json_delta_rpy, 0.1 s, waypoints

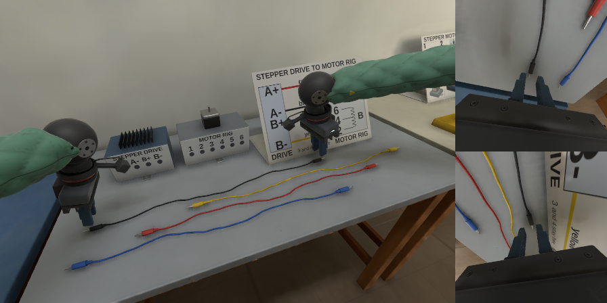R 788 -56 53, 4 -26 -97, 99 16 0, 22. L 683 602 54, -4 26 -97, -99 -14 0, 22. Camera 314 297 444, 81 -10 -58, -18 -98 -7

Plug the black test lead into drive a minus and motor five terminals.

{"right": {"position": {"x": -0.1, "y": -0.4, "z": -5.5}, "rotation": {"roll": 0.0, "pitch": -0.1, "yaw": 0.0}}, "left": {"position": {"x": 0.0, "y": -0.1, "z": -6.5}, "rotation": {"roll": -0.1, "pitch": -0.2, "yaw": 0.0}}}
